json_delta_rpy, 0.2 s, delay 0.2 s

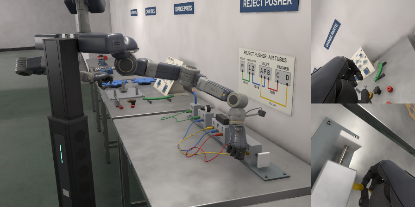R 185 -711 43, 20 27 -94, -75 -57 -33, 0, tips 14 41 106, 20 53 108, 7 44 70, -10 40 62, -21 39 56. L 448 322 193, 61 0 -79, -75 31 -59, 11, tips 17 -29 106, 17 -65 107, 6 -43 74, -10 -40 66, -22 -39 60. Base. Camera -1031 -1300 631, 74 62 -25, 63 -77 -4

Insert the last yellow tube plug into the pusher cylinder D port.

{"right": {"middle": {"middle_x": 0.0, "middle_y": 0.1, "middle_z": -2.8}, "ring": {"ring_x": 0.1, "ring_y": 0.5, "ring_z": -1.5}, "little": {"little_x": -0.6, "little_y": -0.1, "little_z": -1.2}}}
